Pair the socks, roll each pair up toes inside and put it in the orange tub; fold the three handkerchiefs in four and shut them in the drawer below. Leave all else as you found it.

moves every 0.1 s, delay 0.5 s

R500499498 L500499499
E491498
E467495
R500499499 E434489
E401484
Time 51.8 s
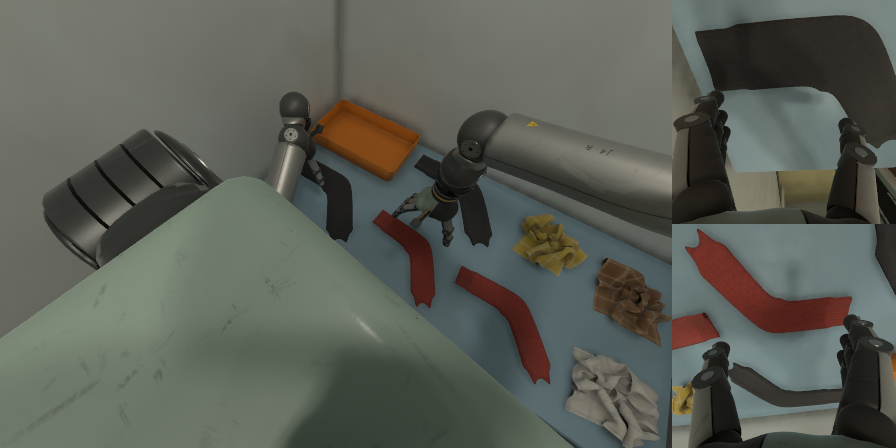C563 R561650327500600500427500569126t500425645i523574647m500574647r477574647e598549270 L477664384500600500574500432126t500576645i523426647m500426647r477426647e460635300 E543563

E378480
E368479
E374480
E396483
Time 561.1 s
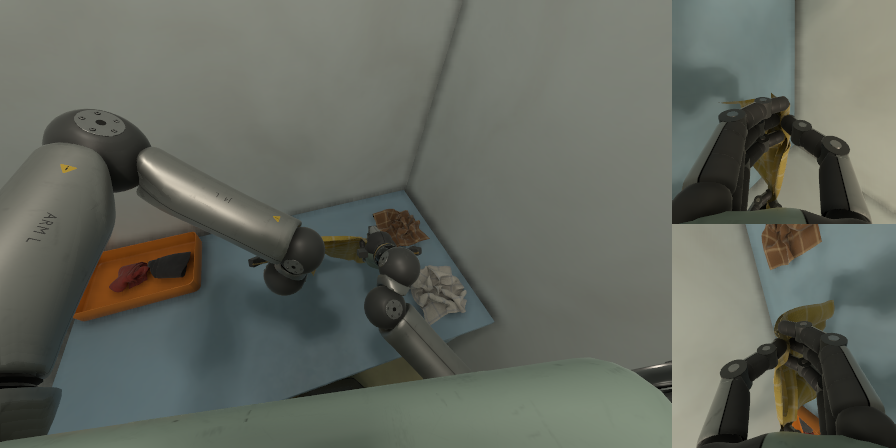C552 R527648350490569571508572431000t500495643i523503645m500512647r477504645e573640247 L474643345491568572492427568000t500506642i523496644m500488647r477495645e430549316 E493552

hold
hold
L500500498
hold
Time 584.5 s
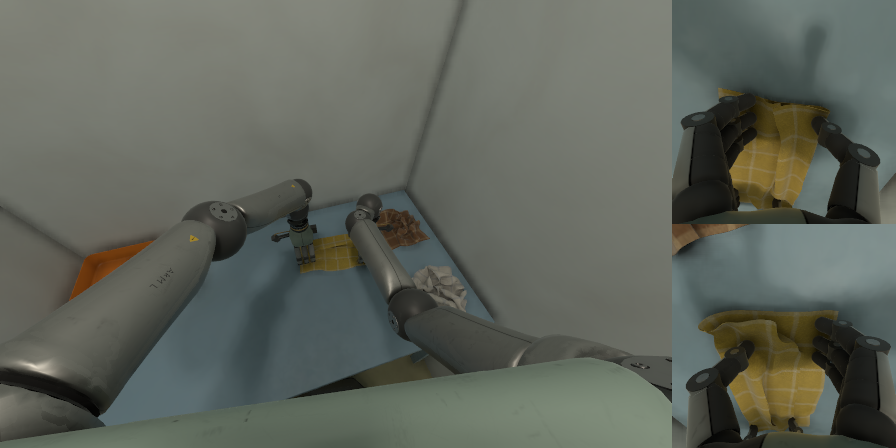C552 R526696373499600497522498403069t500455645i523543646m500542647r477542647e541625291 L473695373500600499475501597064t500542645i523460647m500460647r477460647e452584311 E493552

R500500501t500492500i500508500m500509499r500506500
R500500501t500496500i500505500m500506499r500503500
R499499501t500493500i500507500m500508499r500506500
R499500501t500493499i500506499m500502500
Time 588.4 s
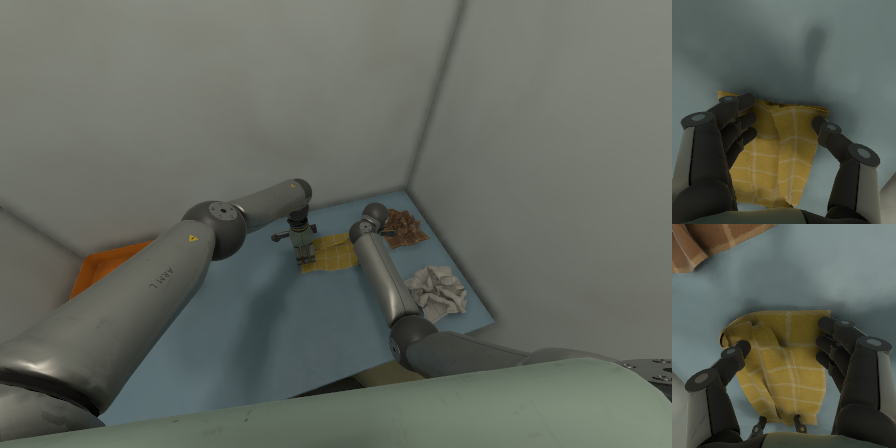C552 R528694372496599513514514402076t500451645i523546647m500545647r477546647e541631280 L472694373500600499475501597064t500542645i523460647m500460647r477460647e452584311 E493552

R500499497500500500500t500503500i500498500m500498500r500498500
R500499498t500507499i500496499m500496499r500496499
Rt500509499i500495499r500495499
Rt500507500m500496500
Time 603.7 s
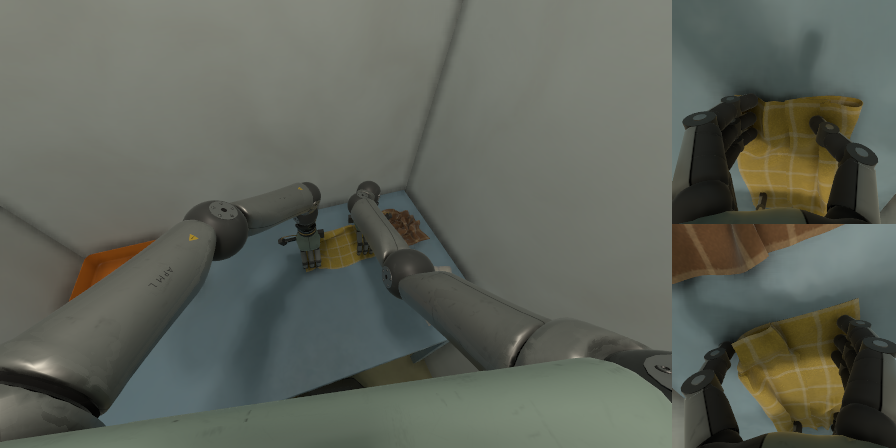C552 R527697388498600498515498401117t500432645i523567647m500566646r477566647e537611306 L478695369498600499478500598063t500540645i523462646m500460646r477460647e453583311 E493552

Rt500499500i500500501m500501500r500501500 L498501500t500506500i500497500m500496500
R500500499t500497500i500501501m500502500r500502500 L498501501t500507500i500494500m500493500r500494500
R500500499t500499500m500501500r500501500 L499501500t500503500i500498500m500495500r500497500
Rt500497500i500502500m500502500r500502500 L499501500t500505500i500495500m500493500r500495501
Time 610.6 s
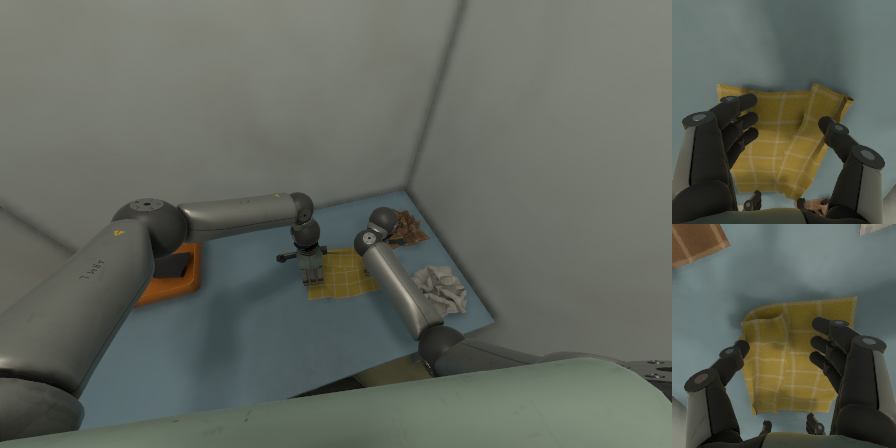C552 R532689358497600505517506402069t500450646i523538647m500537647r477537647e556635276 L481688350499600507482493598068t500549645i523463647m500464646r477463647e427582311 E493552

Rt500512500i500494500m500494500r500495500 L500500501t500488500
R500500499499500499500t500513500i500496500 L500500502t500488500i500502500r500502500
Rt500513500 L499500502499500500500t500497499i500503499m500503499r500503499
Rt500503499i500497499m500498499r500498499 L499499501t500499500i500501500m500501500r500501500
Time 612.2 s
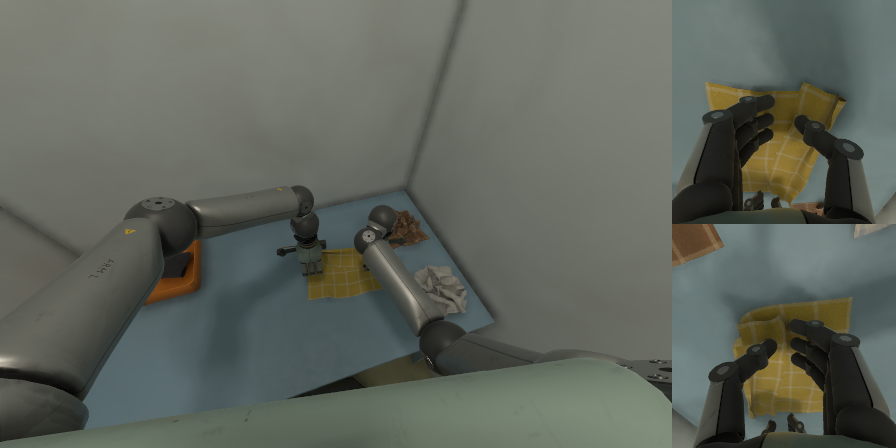C552 R533689357498600501517501401015t500483644i523515646m500515647r477515646e556634278 L481689355500600502482498598023t500522644i523480646m500480646r477481646e431582312 E493552

R500499499499500500500 L500500500
R500499499 L499500500
L499499501499500500500
hold
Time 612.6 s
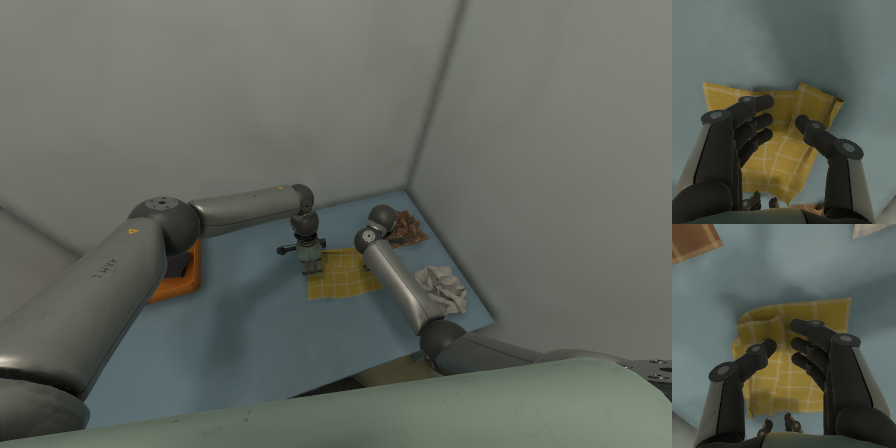C552 R533689357498600500518500402016t500482645i523516647m500516647r477515646e557634278 L481689356500600501482499598025t500522645i523480646m500480646r477480647e433582312 E493552

L500499500
L500500500
R500500499499500500500
R500506499 L500505499
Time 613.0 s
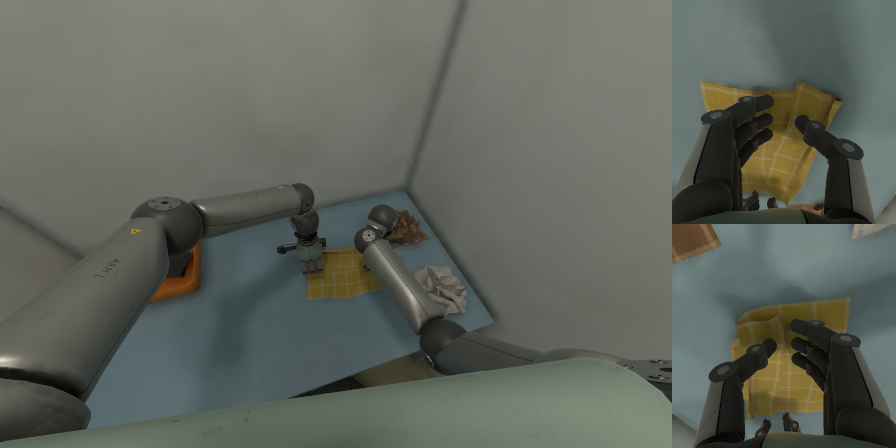C552 R533690357498600499518499402016t500482645i523516647m500516647r477515646e557634279 L481689357500600500482500598025t500522645i523480646m500479646r477480647e433582312 E493552

R500510499 L500511499
R500511499 L500512499
R500510499 L499509499
L499505499
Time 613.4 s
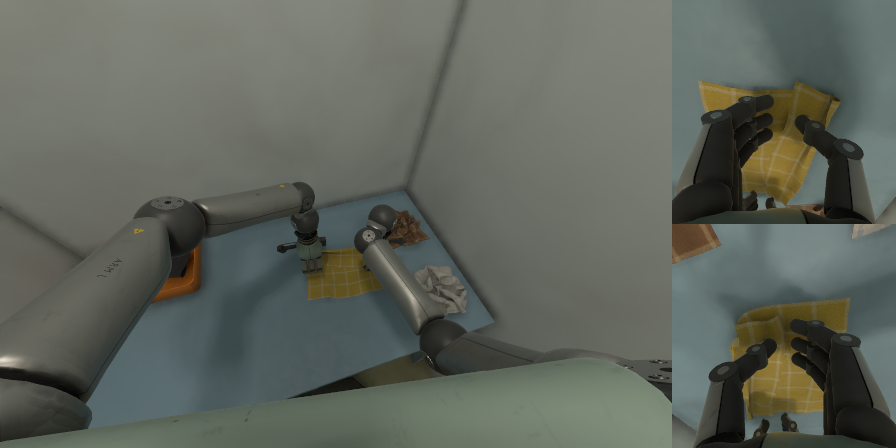C552 R533690357498600499518499402016t500482645i523516647m500516647r477515646e556634278 L481689357500600500482500598025t500522645i523480646m500479646r477480647e435582312 E493552

R500501499
hold
hold
hold
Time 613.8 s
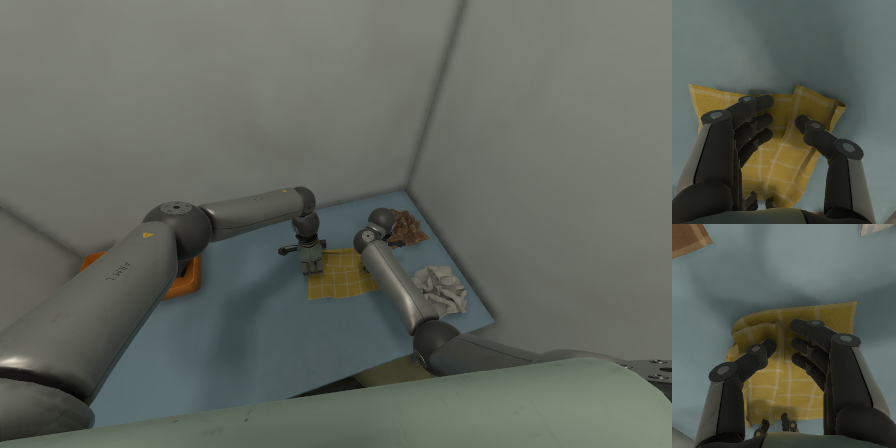C552 R533694357497600497518498402016t500482645i523516647m500516647r477515646e553634278 L481693357500600499482501598025t500522645i523480646m500479646r477480647e437584311 E493552

hold
hold
R499499499
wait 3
R500500499500501499500 L500501499499500500500
R500502500498501499500 L500503499498500499500
R500503500498500499500 L500503498498500499500
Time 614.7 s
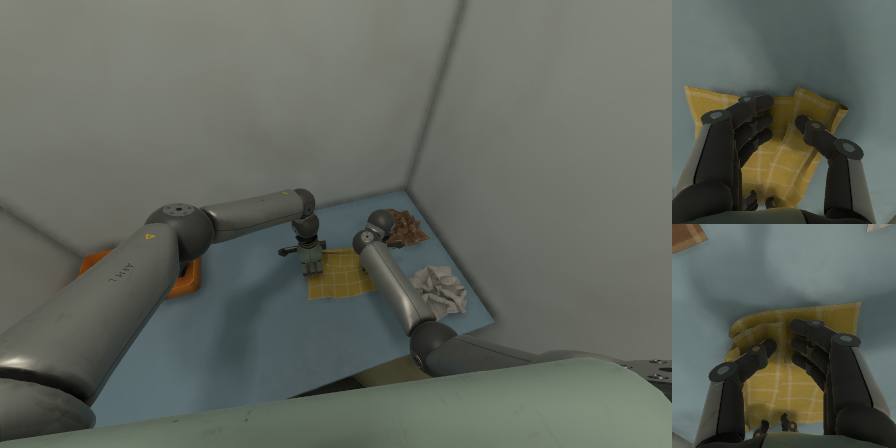C552 R532695357498600498518498402016t500482645i523516647m500516647r477515646e551634277 L481694357500600500482500598025t500522645i523480646m500479646r477480647e437585311 E493552

R500503499 L500503498
R500502499t500496501i500503500m500503500r500503500 L500502499t500503500i500498500m500498500r500498500
R500502500t500495501
R500501501t500493501i500504500m500503500r500504500 L500501500t500506501i500496501m500497501r500497500
R500501502t500491501i500504500m500503500r500504500 L499501501t500506501i500497500
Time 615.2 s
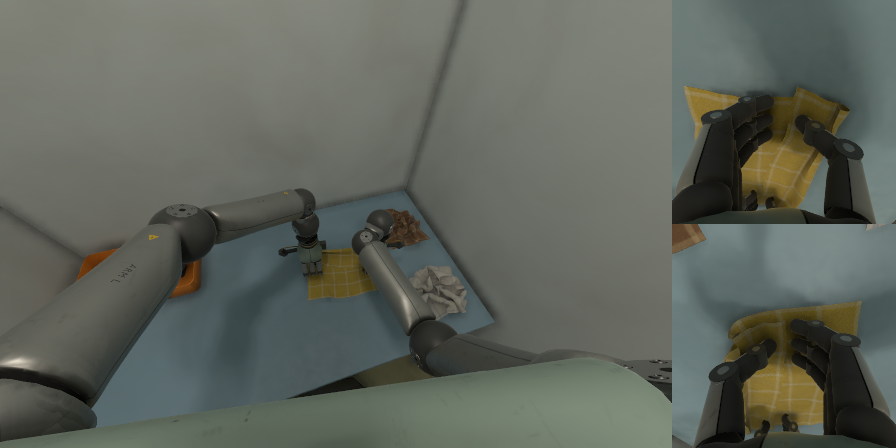C552 R532696357498600497517497402016t500482645i523516647m500516647r477515646e551633279 L481695358500600498482502598025t500522645i523480646m500479646r477480647e439585311 E493552

R500501502t500491501i500503500 L499501501t500508501i500496500m500497500r500496500
R500501502t500488501i500504500m500504500r500504500 L499501501t500509502m500497500
R500501502t500490502 L499501501t500509502m500497500r500497500
R500501502t500488501i500505500m500506500r500505500 L499501502t500510502i500498500m500497500r500497500
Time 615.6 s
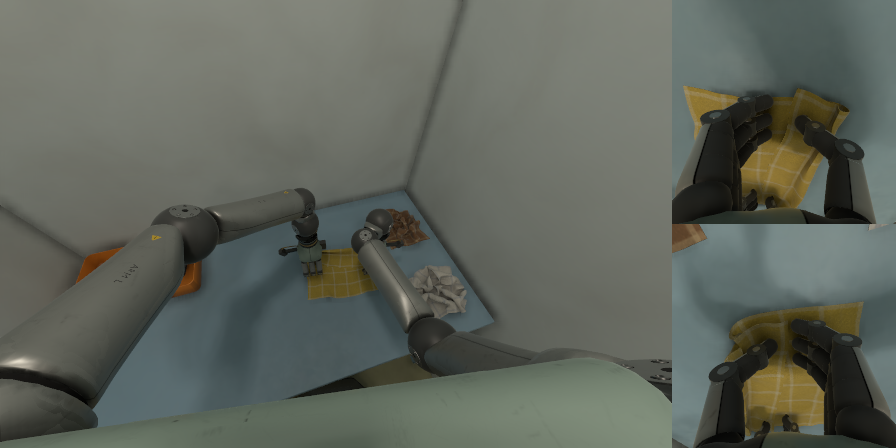C552 R532696358499600496517496402016t500483644i523517647m500518647r477517646e550633280 L481695358501600498482503598026t500522644i523479646m500478646r477478647e439586311 E493552

R500501502500500500500t500490501m500504500r500503500 L499501501t500511501i500497500m500497500r500497500
R500501502t500488501i500505500m500505500r500505500 L499501501500500500500t500511501i500497500m500497500r500497500
R500501502 L498501501i500497500m500497500
R500501502500500500500t500489501i500505500m500505500r500506500 L498501501t500509501i500497500m500497500r500497500
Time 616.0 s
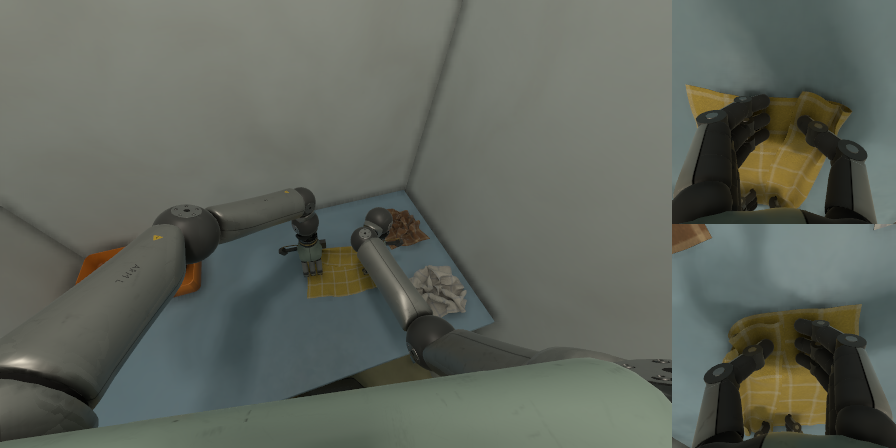C552 R532696359499600496517496402025t500478644i523521646m500521647r477521646e550632281 L481695359501600497482503598032t500525644i523475646m500475647r477475647e440586311 E493552

R500500502i500504500m500504500 L499501501t500509500i500496500m500496500r500496500
R499500502t500490500i500506500m500506500r500505500 L499501501500500500500
R499501502r500504500 L499500501t500508500i500496500m500496500r500496500
R500501502t500493500i500505500m500505500r500505500 L499500500
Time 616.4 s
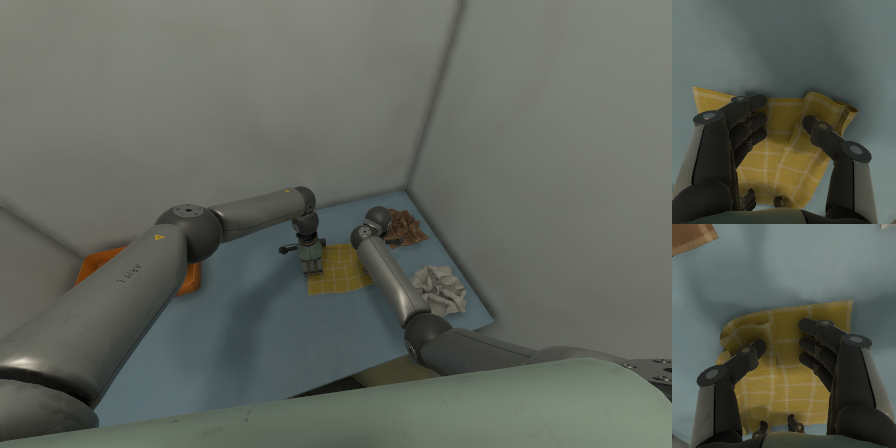C552 R532696360499600496517497402037t500470644i523525647m500525647r477525647e549632282 L481695360501600498482502598040t500531645i523473646m500473647r477472647e441585312 E493552

R500500502t500493500i500505500m500505500r500506500 L499501500t500505500i500496500m500496500r500496500
R500500501500500500500i500505500m500505500 L499500500
R500501501t500494500i500506500m500506500r500505500 L499500501t500504500i500496500m500496500r500496500
R500501502r500504500 L498501501t500503500
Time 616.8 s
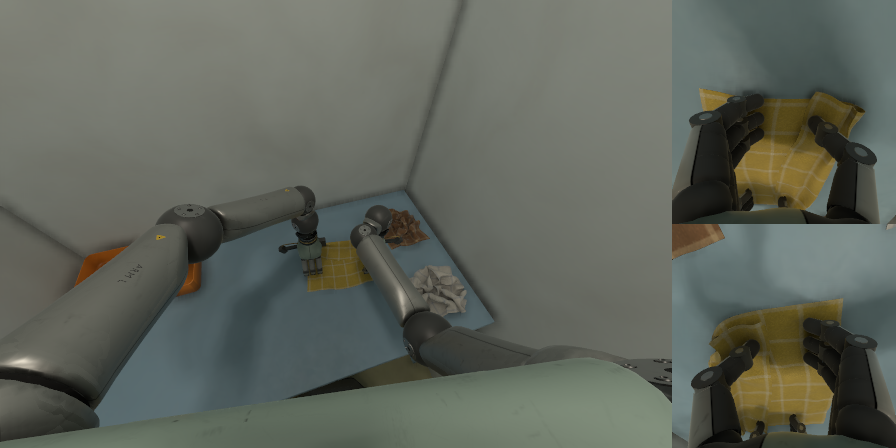C552 R532696361499600497517497402051t500462645i523530647m500530647r477531647e548631282 L480695361501600498482502598051t500538645i523469646m500469647r477469647e441585312 E493552

R500500502t500494500i500507500m500506500r500506500 L499501501t500503500i500496500m500496500r500496500
R500500502t500495500i500507500m500504500 L499500500500500500500
R500501502t500495500i500508500m500505500r500505500 L499500500t500504500i500496500m500496500r500496500
R499501502501500500500t500496500i500508500r500504500 L499501501500500500500t500503500
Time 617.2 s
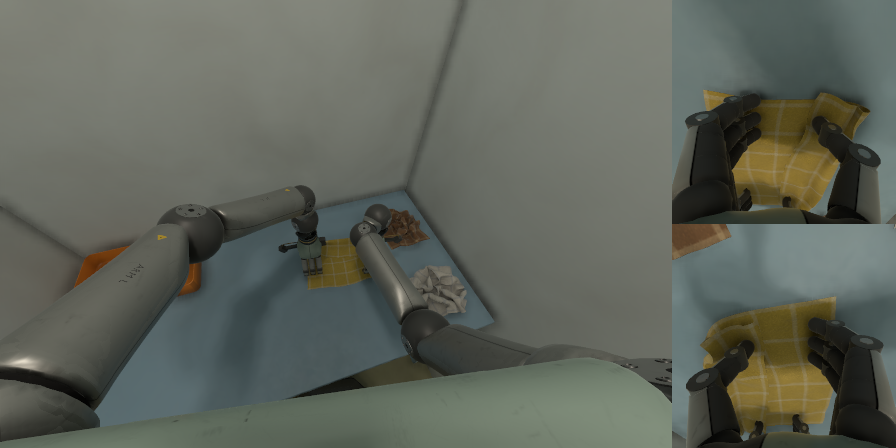C552 R532696363499600497517497402064t500455645i523536647m500536647r477537647e547631283 L480695361501600498482502598060t500543645i523465646m500465647r477465647e442585311 E493552

R500500501m500503500
R500500500t500498500i500505500 L499500499
Rt500503500 Lt500501501
Rt500504500m500501500 Lt500500501
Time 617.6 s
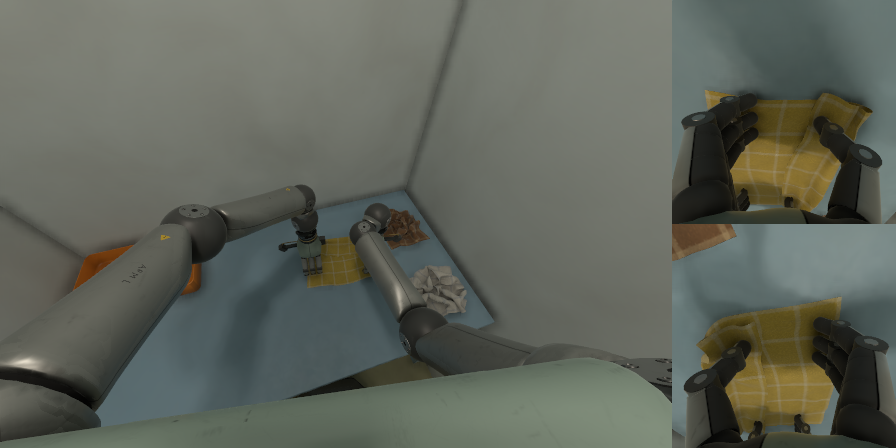C552 R531696364498600497517497402074t500451645i523542646m500542647r477542647e546630284 L480695362501600499483502598066t500545645i523461646m500461647r477461647e443585311 E493552

Ri500501500r500499500
R500501498t500506500i500497500m500498500r500498500 L500501498t500499500
Rt500509500i500495500m500496500r500496500 Lt500498500i500501500m500501500r500501500
Rt500510500i500494500m500495500r500495500 Lt500494500i500503500m500503500r500503500
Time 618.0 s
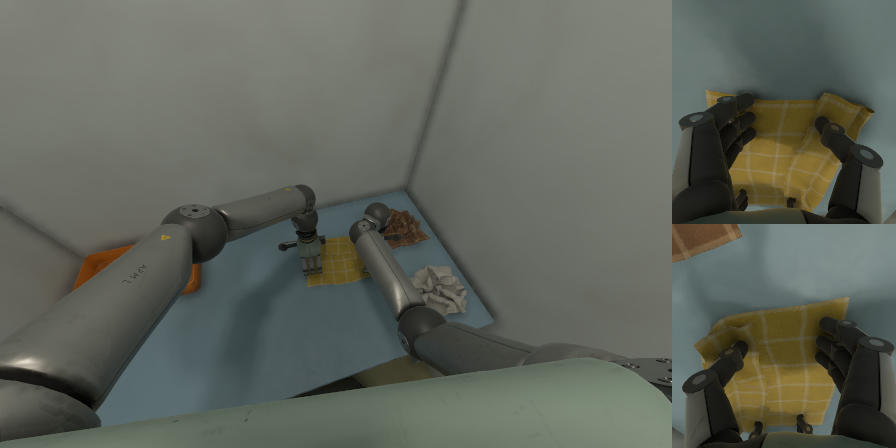C552 R531696365499600498517498402080t500448645i523548646m500546647r477546647e546630284 L480695363501600499483501598070t500546645i523459646m500459647r477459647e443585311 E493552

Lt500492500i500505500m500505500r500505500
Ri500495500m500495500r500496500
Rt500503500r500497500
Ri500496500m500496500 Li500503500m500502500r500502500
Rr500498500 Lt500497500m500502500r500502500
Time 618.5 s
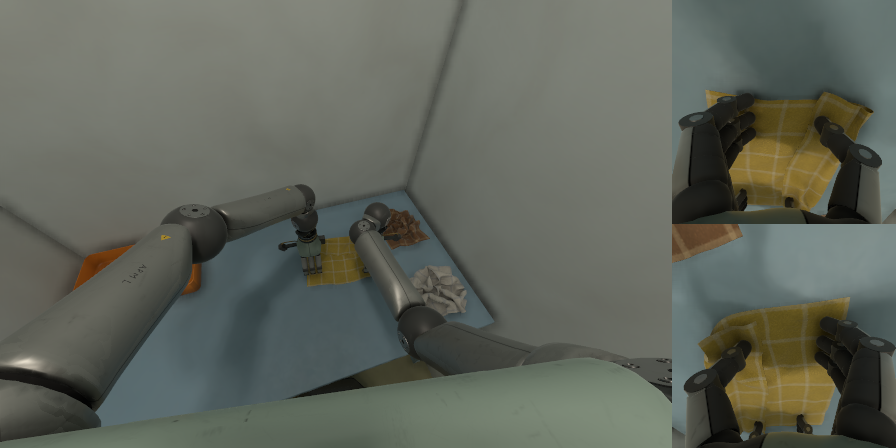C552 R531696365499600498517498402075t500453645i523547646m500545647r477544647e546630284 L480695363501600499482501598069t500545645i523459646m500459647r477458647e443585311 E493552

hold
Rt500501500
Lt500498500m500501500
R500499499
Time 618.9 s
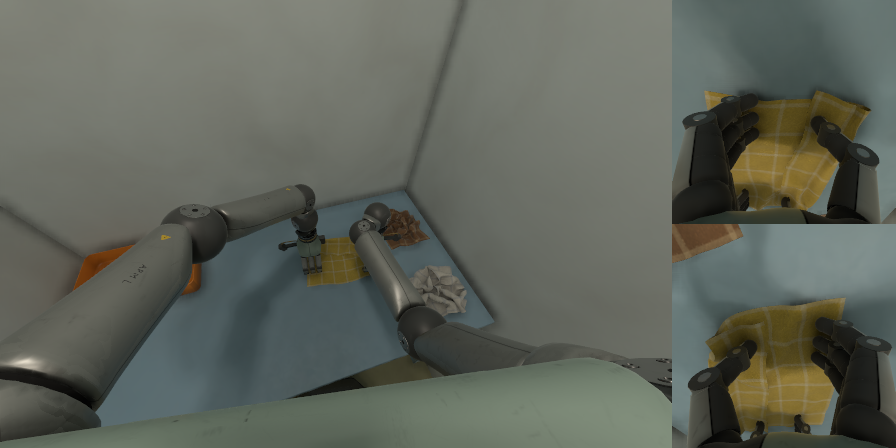C552 R531696365498600498517498402065t500459645i523543646m500541646r477540647e546630284 L480695363501600499482501598061t500541645i523463646m500463647r477463647e443585311 E493552

R500496499
R500492499 Lt500499500
R500489499m500499500
R500488499
R500490500t500504500i500496500m500496500r500496500
R500493500t500507500i500493500m500493500r500493500
R500496500t500510500i500490500m500490500r500490500
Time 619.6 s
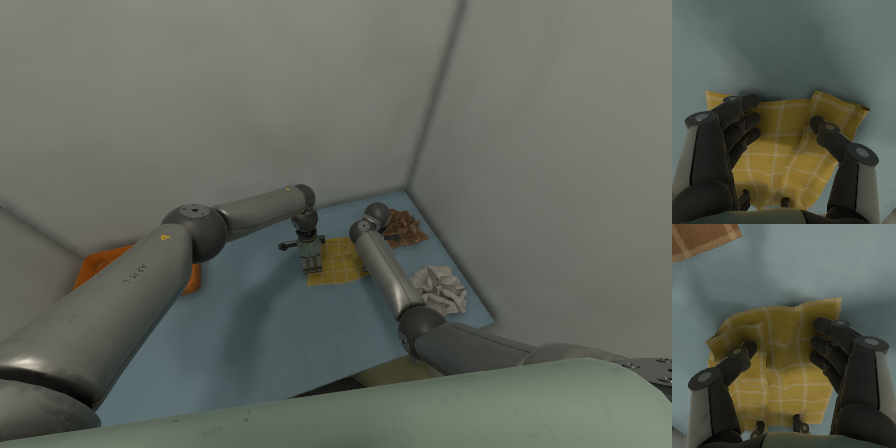C552 R531696365498600498517498402062t500459645i523541646m500539646r477538647e546630284 L480695363501600499483501598058t500540645i523465646m500465647r477464647e443585311 E493552

R500497501t500512500i500488500m500489500r500488500
R499498501501500500500t500512500i500488500m500488500r500488500
R499499502t500512500i500489500m500488500r500488500
Rt500507500i500490500m500495500r500495500
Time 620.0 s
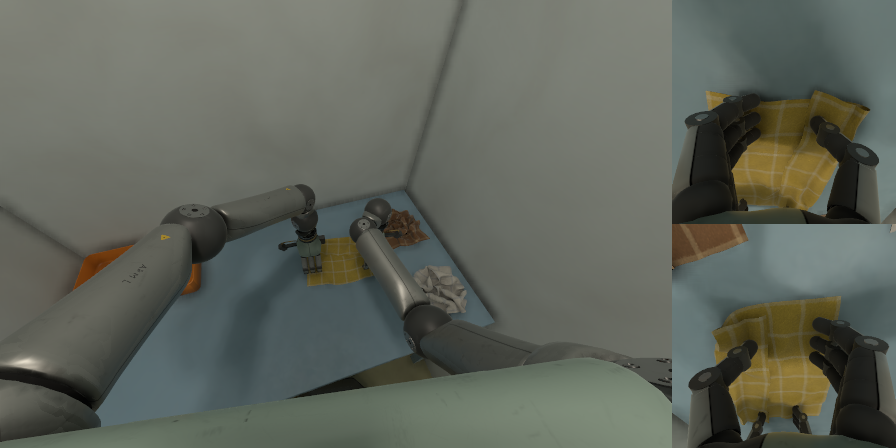C552 R531692365498600498517498402060t500460645i523540646m500538647r477538647e549630285 L480695363501600499482501598058t500540645i523465646m500465647r477464647e443585311 E493552

R500499502501500500500t500505500i500496500m500495500r500496500
R500499503t500504500i500496500r500498500
R500499503501500500500t500503499i500500499r500497499
R499499502t500501500i500499500r500499500
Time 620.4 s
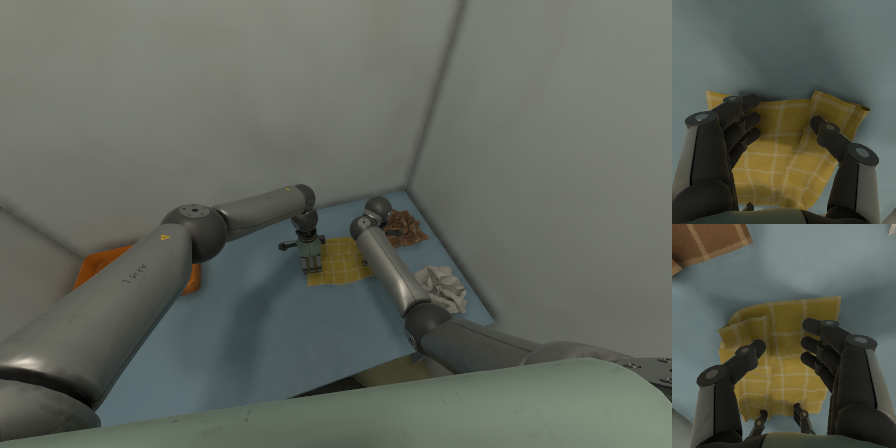C552 R531691365498600498517499402037t500471645i523527646m500526647r477525647e549630285 L480695363501600499482501598058t500540645i523465646m500465647r477464647e443585311 E493552

R499499502501500500500t500502499m500499499r500498499
R499498502t500506498i500497500m500497499r500497499
R500498502501500500500t500501500i500499500m500501500r500500501
R500499502502500500500t500502500m500499500r500499500
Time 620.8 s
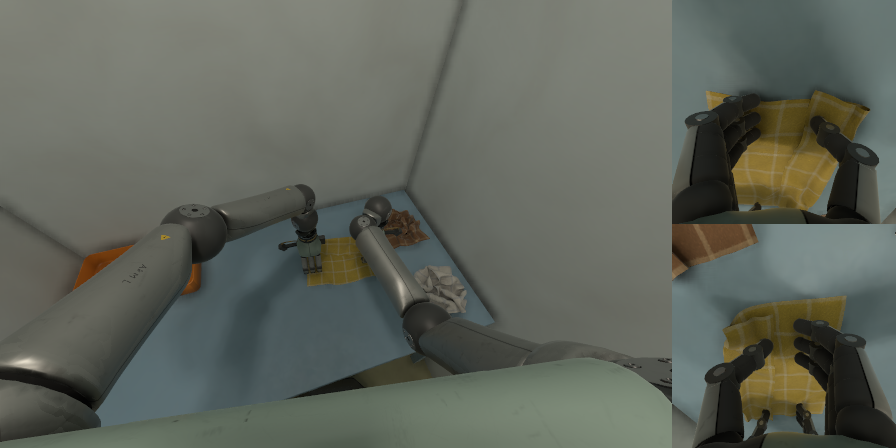C552 R531691367498600499517500402023t500478645i523520646m500519647r477519647e548629286 L480695363501600499482501598058t500540645i523465646m500465647r477464647e443585311 E493552

R500499502t500498502i500500501m500501501r500502501
R499499502t500498501r500501500
R500499502
R500499501501500501500
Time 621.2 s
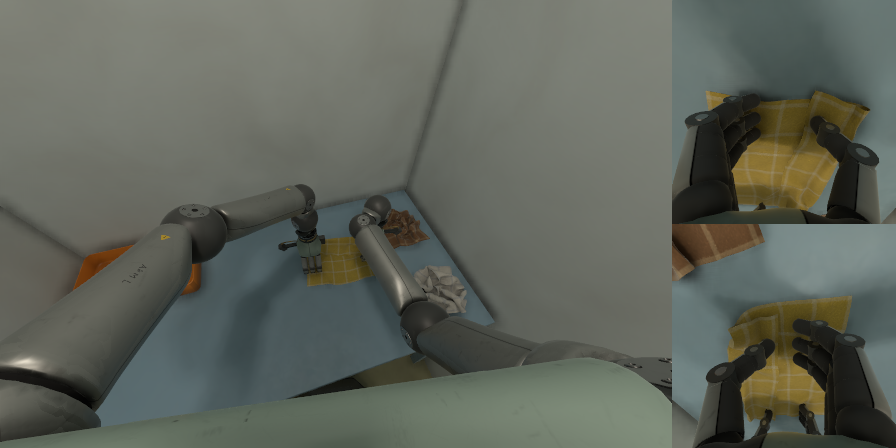C552 R531691368498600500517501402018t500481644i523518646m500517646r477517646e547629286 L480695363501600499482501598058t500540645i523465646m500465647r477464647e443585311 E493552

hold
R500503500
R500507500
R499509499
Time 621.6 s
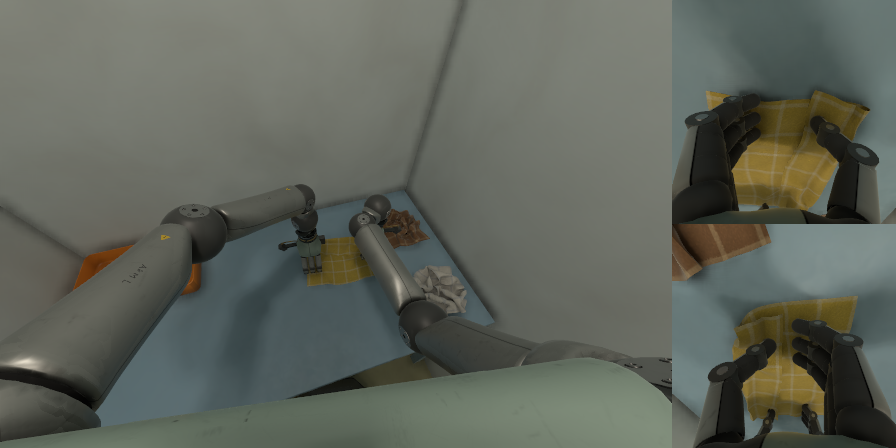C552 R530691370498600502517502402018t500481645i523518647m500517647r477517647e546629287 L480695363501600499482501598058t500540645i523465646m500465647r477464647e443585311 E493552

R500509498
R500507498
hold
hold
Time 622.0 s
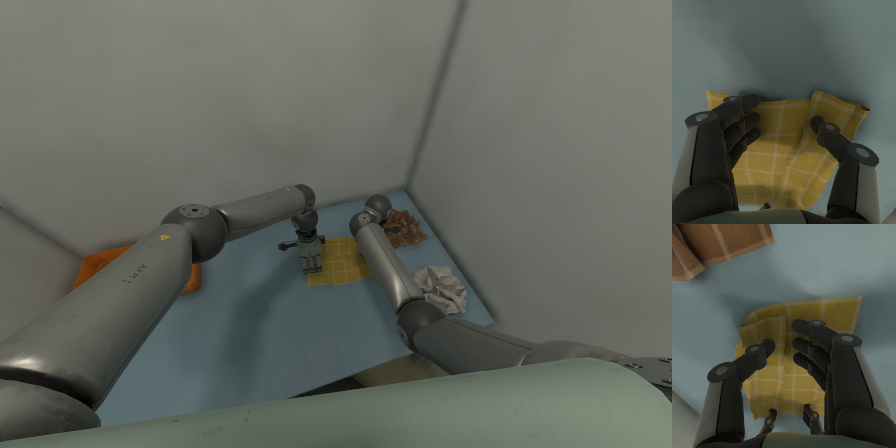C552 R531691370497600503517503402019t500481645i523517647m500517647r477518647e545629286 L480695363501600499482501598058t500540645i523465646m500465647r477464647e443585311 E493552

hold
hold
hold
R501499500
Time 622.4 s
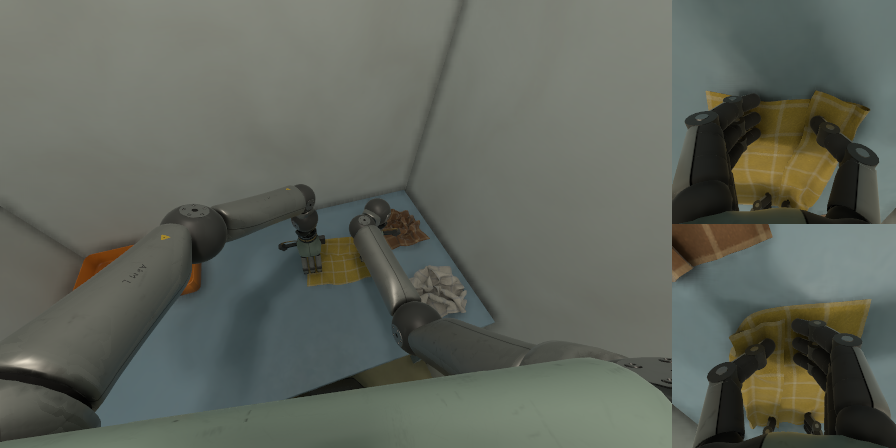C552 R530695370497600503518503402019t500481645i523517647m500517647r477518647e542628286 L480695363501600499482501598058t500540645i523465646m500465647r477464647e443585311 E493552

hold
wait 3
R500500499 L500501497500500501500
R500501499 L500501497502500501500
R500502499 L500501497502500501500
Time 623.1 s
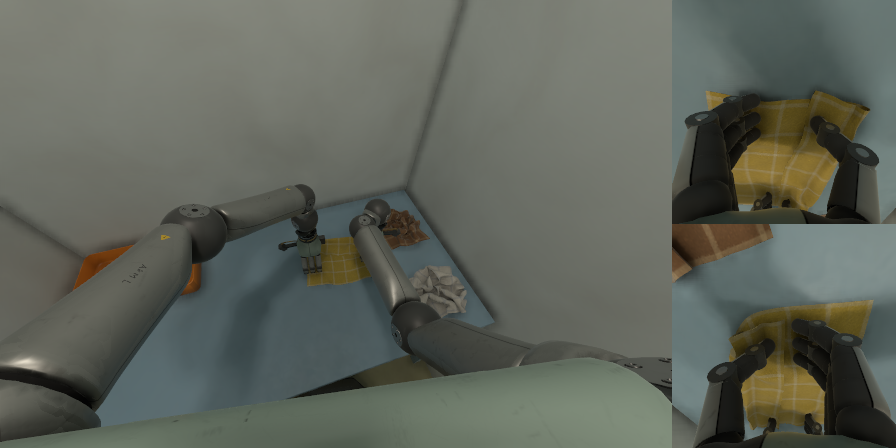C552 R531696370497600503517503402019t500481645i523517647m500517647r477518647e542628286 L480695363501600499482501598058t500540645i523465646m500465647r477464647e443585311 E493552

R500502499
L499501498
Ri500501500m500501500
Rt500498500i500504500m500503500r500502500 Li500499500m500499500r500499500
R500501500t500499500i500502500m500502500r500501500 L499501500t500499500
R500501501t500497500i500506501m500505500r500504500 Lt500502500i500495500m500495500r500495500
